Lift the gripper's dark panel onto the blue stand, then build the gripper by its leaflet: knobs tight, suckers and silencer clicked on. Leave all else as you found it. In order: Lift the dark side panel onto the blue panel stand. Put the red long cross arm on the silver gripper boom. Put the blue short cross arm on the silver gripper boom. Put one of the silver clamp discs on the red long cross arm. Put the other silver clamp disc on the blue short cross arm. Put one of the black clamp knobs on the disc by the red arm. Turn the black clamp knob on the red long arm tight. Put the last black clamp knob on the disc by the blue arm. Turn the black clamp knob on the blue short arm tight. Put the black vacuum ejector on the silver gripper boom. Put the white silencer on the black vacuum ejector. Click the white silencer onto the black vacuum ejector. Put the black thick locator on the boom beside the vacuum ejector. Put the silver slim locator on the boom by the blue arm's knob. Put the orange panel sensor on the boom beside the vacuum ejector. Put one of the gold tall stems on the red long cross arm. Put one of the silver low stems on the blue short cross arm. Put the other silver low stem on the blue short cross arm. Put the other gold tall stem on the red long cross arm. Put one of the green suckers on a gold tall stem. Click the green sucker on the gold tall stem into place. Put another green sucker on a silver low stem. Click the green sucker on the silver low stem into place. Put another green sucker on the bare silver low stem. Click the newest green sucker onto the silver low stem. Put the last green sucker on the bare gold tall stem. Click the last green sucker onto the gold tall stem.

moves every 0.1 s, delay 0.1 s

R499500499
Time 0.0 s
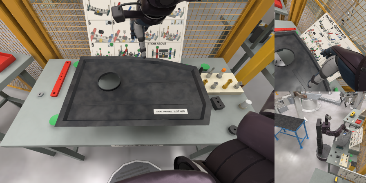C555 R501558333500600500471500596081t513490603i518589604m503590605r489590602l476588586e575506298 E484555

R499497499
R499491499e501491500
R499482499e501482500
R499474499e501475500
R499470499e501474499
R499469499e501474498
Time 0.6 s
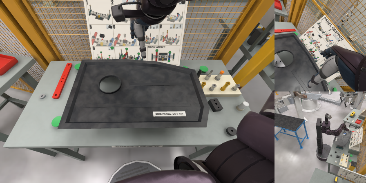C555 R501558333500600500471500596081t513490603i518589604m503590605r489590602l476588586e575506298 E484555

R499473499e501475499
R499477499e500477500
R499483500e500479502
R499489500e500486502
hold
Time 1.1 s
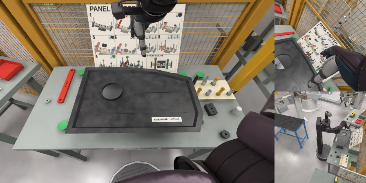C555 R501557333500600500471500596081t513490603i518589604m503590605r489590602l476588586e575505298 E484555

hold
R499500499
hold
hold
B498501500
B492507498
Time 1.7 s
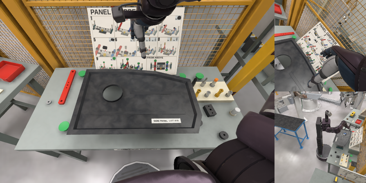C555 R501558333500600500471500596081t513490603i518589604m503590605r489590602l476588586e575506298 E484555

B482516496
B472526494
B463534493
B457539492
B453543491
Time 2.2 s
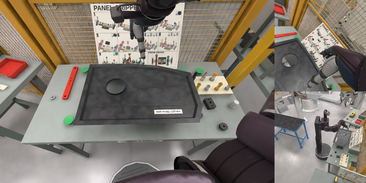C555 R501558332500600500471500596081t513490603i518589604m503590605r489590602l476588586e574505297 E484555

B452544490
B452543490
B457538492
B464532493
B473525494
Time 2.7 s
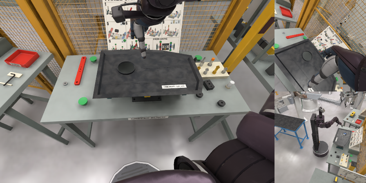C555 R501558333500600500471500596081t513490603i518589604m503590605r489590602l476588586e575506299 E484555

B483515496
hold
hold
hold
hold
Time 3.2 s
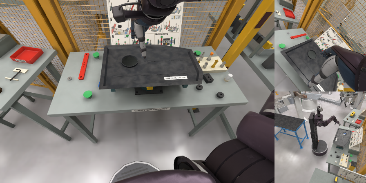C555 R501558333500600500471500596081t513490603i518589604m503590605r489590602l476588586e575506299 E484555

hold
hold
Rt506504501i501504499m500501500
Rt527520502i504514493m500510498r499504499l499501500
R500500500t545548491i507523485m501525492r497516493l495505497
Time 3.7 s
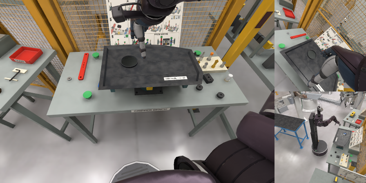C555 R501558333500600500471500596081t514490604i518590604m503590605r489590602l476588586e575506299 E484555

Rt539571473i509528478m501534484r494524487l490509493
Rt519563469i507520483m501529481r493525483l488513487
Rt500540477m501516486r494519482l489511487
Rt496516490i502507492m501507491l492507491
Rt496506497l495504493
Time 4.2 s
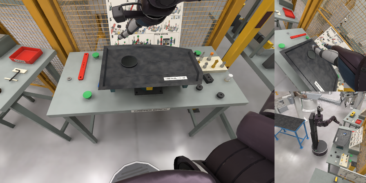C555 R501558333500600500471500596044t561567577i528619583m504629586r482620584l464599576e575506298 E484555

Rt501498501l497503495
Rt499488508
Rt499489506
Rt501487505
Rt506485504
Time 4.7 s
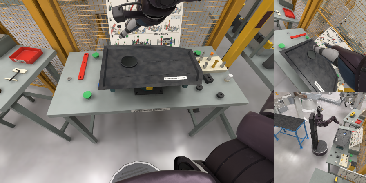C555 R501558333500600500471500596047t558566579i528622580m505629585r481622582l459602571e575506298 E484555

Rt509483503
Rt509483502
Rt508484500
Rt507485500
Rt505484499
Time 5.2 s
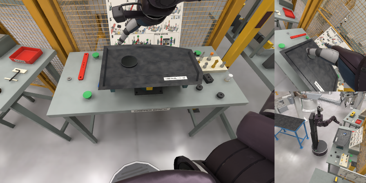C555 R501558333500600500471500596072t568541584i528622580m505629585r481622581l459603571e575506298 E484555

Rt504485499
Rt502489500r500502497
Rt500494501
hold
Rt498499502
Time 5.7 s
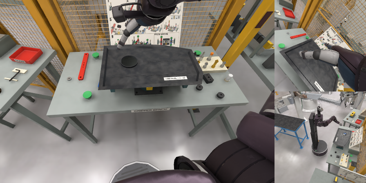C555 R501558333500600500471500596081t574522583i528622580m505629585r481622581l459603570e575506298 E484555

Rt498499502
hold
R498500498t498499501
hold
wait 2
R488506491498495504500
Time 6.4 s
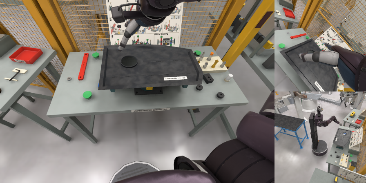C555 R501558333500600500471500596081t570520586i528622580m505630585r481622582l459603570e575506298 E484555

R477514482495491508500
R469519473492488512500
R466519469491487513500
R464518465489486515500t500500501e495512512
R463518461487486517500
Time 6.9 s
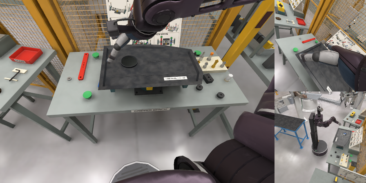C555 R491564324487599490458504591081t570520586i529622580m505630585r481622582l459603570e573510302 E484555

R463517457485486519500
R465515455483487521500
R467512455480487522500
R468510454478488524500
R471506455476489525500t500500499
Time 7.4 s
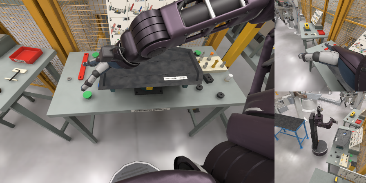C555 R473572302464584460436509577081t570520587i529622580m505630585r481622581l459603570e569519311 E484555

R473503456474490527500
R478498460472492528500t501500499
R482494464470494529500
R488491471469496530500t500500501
R492489478468498530500t499500501
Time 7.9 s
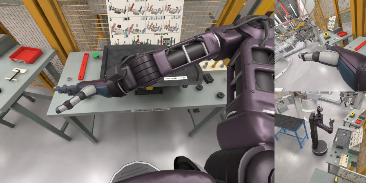C555 R461571281445538426422507562081t571520586i529622580m505630585r481622581l459603570e567549319 E484555

R497488487467500530500
R502489494466502530500
R508491504466505530500
R513495512466508530500
R518500519468511529500
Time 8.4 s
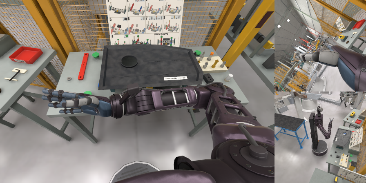C555 R460563276444466425420500560081t570520587i529622580m505630585r481622581l459603570e566595304 E484555

R522505524468513528500
R526511529469515527500
R531517532469517525500t501500499
R535524534471519523500
R538529532473521521500
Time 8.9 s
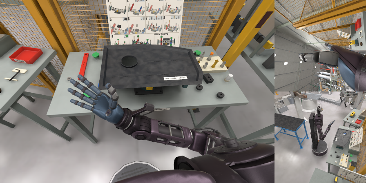C555 R472564289460414468435502576081t570520587i529622580m505630584r481622581l459603570e566619272 E484555

R541534530475523519500e492512440
R543537527477524516500t499500501
R545539523479525513500
R546540519480525510500
R546539514482525508500t501500499
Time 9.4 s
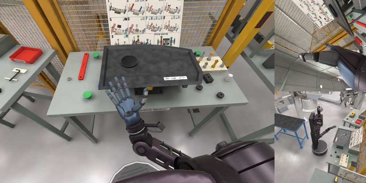C555 R494579305485402515464520591081t570520587i529622580m505630584r481623581l459603570e564624246 E484555

R545538509484525505500
R544535505486524502500
R543532502488523500500
R541528500489521499500t499500501
R536524498491519498500
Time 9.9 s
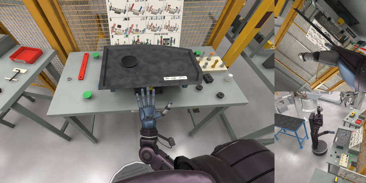C555 R516597311503409541499541591081t571520586i529622580m505631584r481623580l459603570e562622229 E484555

R522515498494512498500
R509507499
hold
Rt501500499
hold
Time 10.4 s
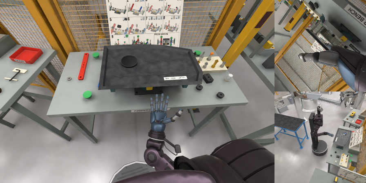C555 R527603310509412548516548586081t570520587i529622580m505631584r481623580l459603570e562620223 E484555

hold
hold
R498500502t499500501
hold
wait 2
R497500516
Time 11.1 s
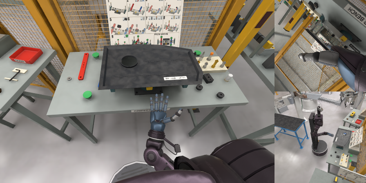C555 R527603311509413548516548586081t570520587i529622580m505631583r481623580l459603570e562620223 E484555

R495500532t501500499
R495500542
R495500543
R496500541
R496499540t499500501
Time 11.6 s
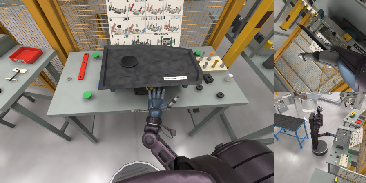C555 R525603326509412547516548586081t571520586i529622580m505631583r481623580l459603570e557625234 E484555

R496499536
R496499531
R497498525e497501523
R498496519e503499521
R498493511t501500499e504499513
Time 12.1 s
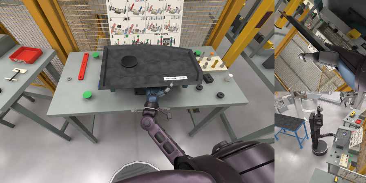C555 R524603341509412547516548586081t570520587i529622580m505631583r481623580l459603570e552627248 E484555

R499491504
R498493500
hold
Rt499500501
R499497499
hold
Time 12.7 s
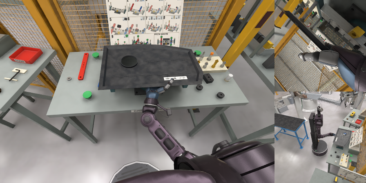C555 R523601344509413549516549586081t571520586i529623578m505632582r481624579l459604569e553627251 E484555

Rt518503480
Rt516519479
Rt503532485
Rt483536495
Rt472532497
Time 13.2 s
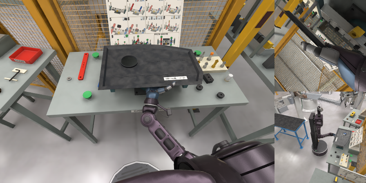C555 R523601344509413549516549586072t582543568i529623578m505632582r481624579l459604568e553627250 E484555

Rt470524496
Rt466520491
Rt466515489
R499499500t466510488
Rt468505487
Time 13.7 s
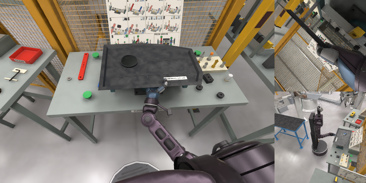C555 R523600344507413549517550585043t542572564i528624576m505632581r480625578l458605567e553627250 E484555

Rt474504488m501500500r501500500
Rt486505492i502498503
hold
hold
R500495500504499503500t521496502
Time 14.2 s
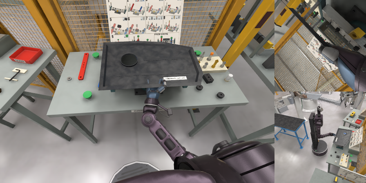C555 R523600344505413550518550585040t533576560i528625575m505632581r481624578l458605568e554627250 E484555

R499491499506499503500t530490503i501497504
R499487498508500503500t533484504
R498483496509500502500t523486501i499497505r499499501
R498477494508500501500t504497498m499498504l500499501
R499473492507500501500t494504496r499498502l500500499
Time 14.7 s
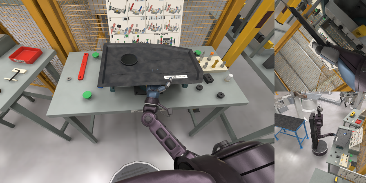C555 R523598343504411546518546587057t566561567i528627572m506635577r481626575l459605567e554626250 E484555

R501469486507500502500
R501473478
R502479470
R501486466t499503497r500496506l501499502
R502489464t501502496
